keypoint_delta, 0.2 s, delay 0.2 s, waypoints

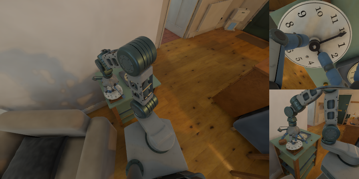R -171 612 416, 0 100 1, 63 0 78, 30, tips 0 -25 157, 121 0 141, 0 24 157, -119 0 142. Base. Camera 713, 0 83 56, 100 0 0

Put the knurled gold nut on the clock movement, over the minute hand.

R500497501497501494502501502t500499500i502500498m500502501r496500497
